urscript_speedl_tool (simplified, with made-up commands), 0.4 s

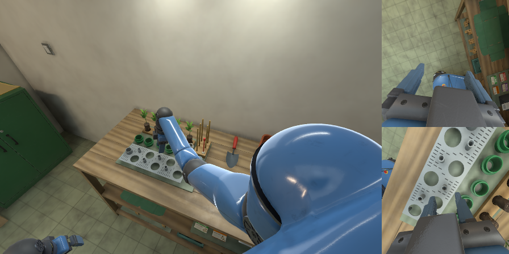R -168 706 589, -20 98 -7, -32 0 95, 44. L -443 715 121, -16 97 20, 78 0 62, 94. Base. Camera 848, 0 68 73, 100 0 0

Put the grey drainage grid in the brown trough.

right: speedl(in_tool([0.000, -0.005, 0.072, 0.00, 0.00, 0.00]), a=5)
right: rq_move(136)
left: speedl(in_tool([0.000, 0.000, 0.000, 0.00, 0.00, 0.00]), a=5)
left: rq_move(0)
set_base([0.000, 0.000, 0.000])
